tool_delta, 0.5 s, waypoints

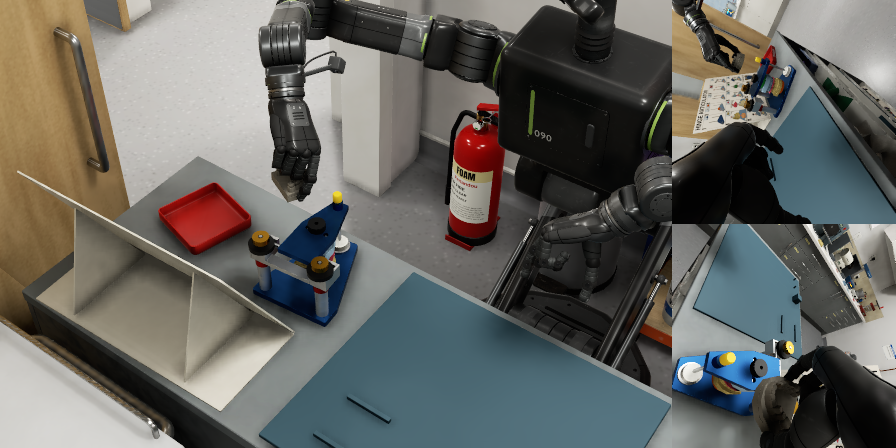R -101 1105 1259, -27 95 -14, 46 0 -89, 41, tips 15 9 124, 15 84 125, 6 45 63, -10 42 56, -22 42 51. L 305 1127 1041, -23 91 -36, 85 0 -53, 55, tips 15 1 125, 15 -95 125, 6 -44 74, -10 -41 66, -22 -39 59. Base. Camera 1293, -2 69 72, 100 2 0

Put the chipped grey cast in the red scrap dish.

R418364536513499538485t501518499i502482498m500499500r500501499l501499500 L500500500500500500501t500500500i500500500m500500500r500500500l500500500 B500500500
